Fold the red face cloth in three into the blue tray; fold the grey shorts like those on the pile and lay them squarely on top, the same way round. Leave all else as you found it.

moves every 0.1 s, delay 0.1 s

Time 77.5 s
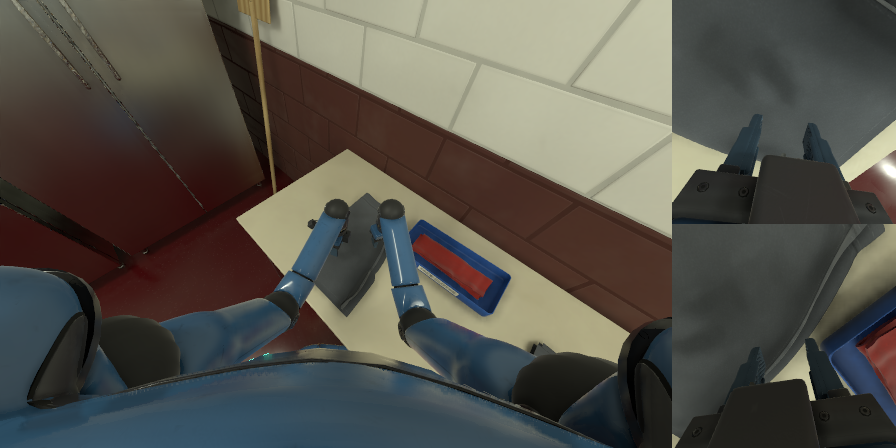C557 R541695353505599510593492537050e548651270 L498697354500600499459499409050e463647283

R484502479496485501500 L494501530501515500500
R485503480496486501500 L494501528501514500500
R487502482496487501500 L494500526501513500500
R488502484496488501500 L495500524500512500500
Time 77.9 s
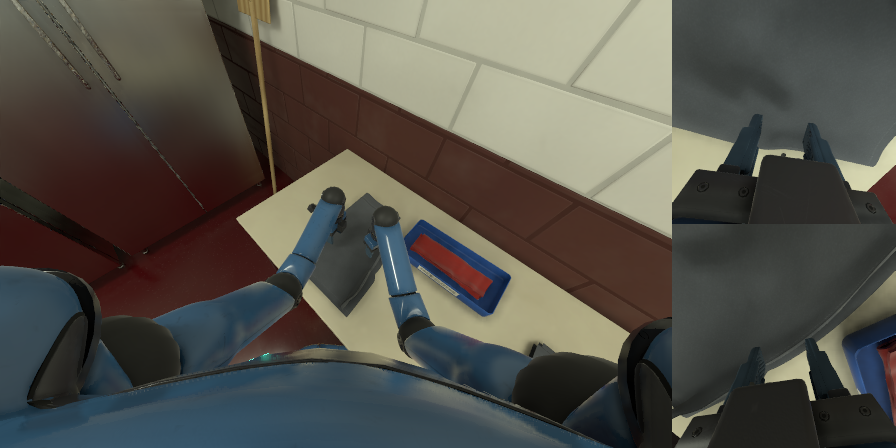C557 R535696345502600505584496555050e548652266 L496698365500600500442500419050e464643290

R489502485497489501500 L495501522500511500500
R490501487498491501500 L496501518501509500500
R492501489498492501500 L497500515501508500500
R496500494 L498499509
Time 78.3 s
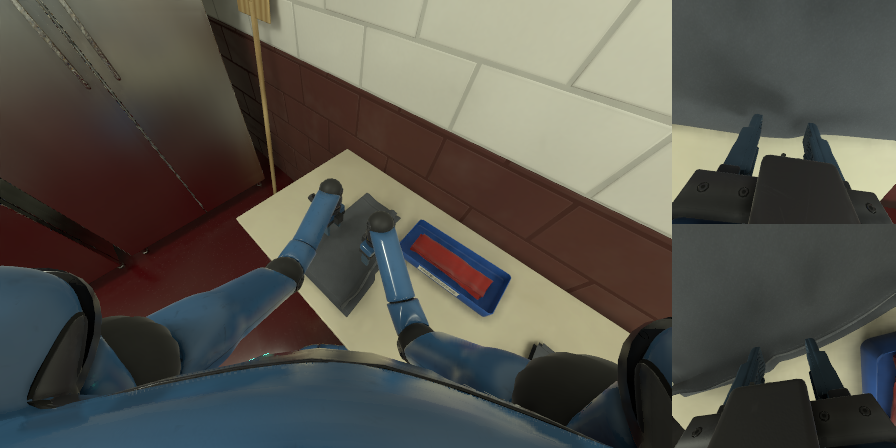C557 R530697339500600501574499567050e547653262 L494698374500600500430500429050e465637298

R499500498
hold
hold
R499506500500499500500 L500505500
R499512501 L500511499
